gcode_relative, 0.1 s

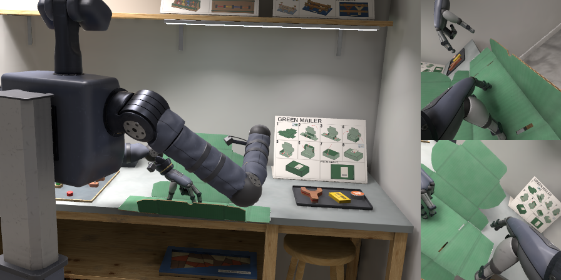R 597 -322 978, 0 1 -100, 93 38 0, 96, tips 15 -12 123, 24 106 124, 7 106 125, -10 40 66, -22 39 60. L 530 -81 864, 3 -4 -100, -31 95 -5, 96, tips 14 16 120, 24 -102 125, 6 -107 125, -10 -40 66, -21 -39 60. Base. Camera -881 -865 1504, 88 42 -23, 44 -90 3

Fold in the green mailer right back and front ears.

T1 G91 G1 X0.7 Y0.3 Z-0.2
T1 M100 (thumb) -0.5 3.3 1.1
T1 M100 (index) 0.0 -2.7 0.2
T1 M100 (middle) -0.1 -1.3 0.0
T2 G91 G1 X0.0 Y0.0 Z0.0 A0.0 B0.0 C0.0 S91.2
